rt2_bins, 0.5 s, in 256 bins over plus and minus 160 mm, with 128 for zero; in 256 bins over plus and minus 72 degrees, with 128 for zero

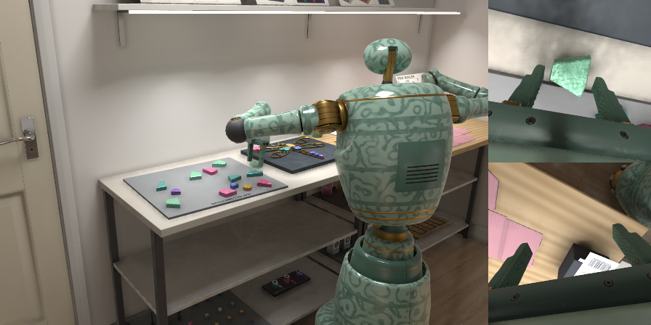R 399 -401 152, 0 0 -100, -87 49 0, 110. L 451 390 31, -11 12 -99, -92 -39 6, 66. Base. Camera -1272 910 638, 91 -25 -32, -26 -97 0

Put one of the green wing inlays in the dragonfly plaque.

0 128 128 128 128 128 128 0 128 129 123 128 128 128 102 128 128 128
